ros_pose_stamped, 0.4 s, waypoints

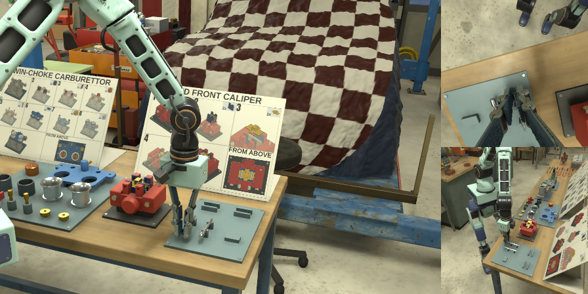R 474 -80 32, 0 0 -100, -55 83 0, 9. Base. Camera -87 -872 627, 60 71 -37, 78 -63 4
pose: {position: {x: 0.4739, y: -0.0801, z: 0.0317}, orientation: {x: 0.289, y: -0.957, z: 0.000, w: 0.002}}
gripper: {position: 0.0092}
base: {forward: 0.0000, left: 0.0000, turn_left: 0.000}

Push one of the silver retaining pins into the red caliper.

pose: {position: {x: 0.4663, y: -0.0751, z: 0.0818}, orientation: {x: 0.289, y: -0.957, z: 0.000, w: 0.002}}
gripper: {position: 0.0000}
